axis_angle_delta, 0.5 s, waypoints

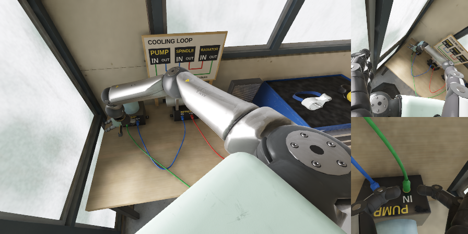R 702 -99 918, 37 -9 -93, 39 92 7, 26, tips 0 -24 129, 23 102 129, 0 20 131, -23 103 129. L 186 230 1621, 77 -18 -62, 8 -92 38, 126, tips 0 76 145, 23 -74 147, 0 -74 147, -23 -74 147. Base. Head -36 49. Camera 117 -44 1568, 53 -39 -75, -59 -81 0

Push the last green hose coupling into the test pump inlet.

right position: 0.5 -0.3 -0.9; rotation: -0.43 -0.79 0.43 0.3; gripper: 2.4; thumb: 0.0 0.2 -0.1; index: 0.0 0.0 -0.1; middle: 0.0 0.0 0.0; ring: 0.0 -0.1 0.1
left position: 0.0 -0.1 0.0
base: 0.0 0.0 0.0
